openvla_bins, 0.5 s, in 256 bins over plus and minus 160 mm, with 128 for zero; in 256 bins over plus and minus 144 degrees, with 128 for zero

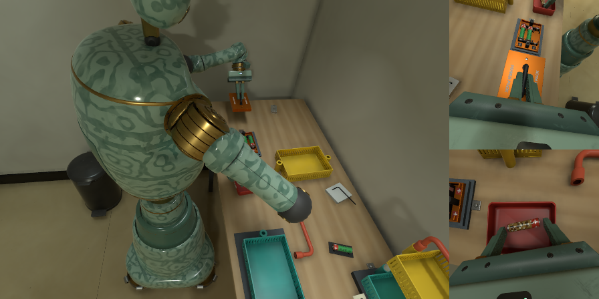R 87 121 1045, 40 44 81, 45 67 -59, 76. L 76 -254 1257, 5 99 11, -99 6 -13, 9. Base. Camera 861, 7 -68 -73

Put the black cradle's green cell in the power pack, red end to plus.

128 123 122 128 128 128 176 128 128 128 128 128 128 0 128 128 128
